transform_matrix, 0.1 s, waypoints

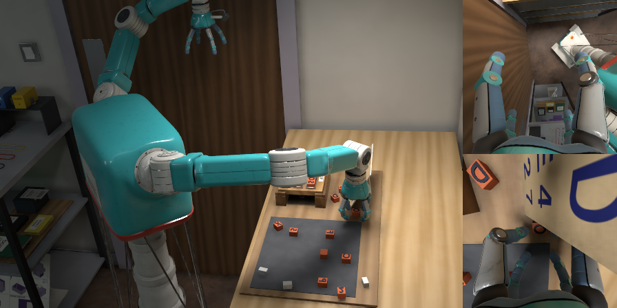R 563 -381 38, 4 6 -100, 7 -100 -6, 51, tips 0 -32 123, 32 0 123, 0 32 123, -32 0 123. L 420 301 419, 0 0 -100, 0 -100 0, 126, tips 0 73 123, 73 0 123, 0 -73 123, -73 0 123. Base. Camera -295 -1533 1092, 33 80 -50, 89 -44 -11
right matrix: 0.997 0.070 0.044 0.563 0.067 -0.996 0.058 -0.381 0.048 -0.055 -0.997 0.038; gripper: 0.051; thumb: 0.000 -0.032 0.123; index: 0.032 0.000 0.123; middle: 0.000 0.032 0.123; ring: -0.032 0.000 0.123
left matrix: 1.000 0.001 -0.002 0.420 0.001 -1.000 -0.001 0.301 -0.002 0.001 -1.000 0.419; gripper: 0.126; thumb: 0.000 0.073 0.123; index: 0.073 0.000 0.123; middle: 0.000 -0.073 0.123; ring: -0.073 0.000 0.123
base: 0.000 0.000 0.000

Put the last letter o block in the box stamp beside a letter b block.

right matrix: 0.997 0.060 0.047 0.565 0.058 -0.997 0.057 -0.379 0.050 -0.054 -0.997 0.033
left matrix: 1.000 0.001 -0.001 0.419 0.001 -1.000 -0.001 0.300 -0.001 0.001 -1.000 0.418
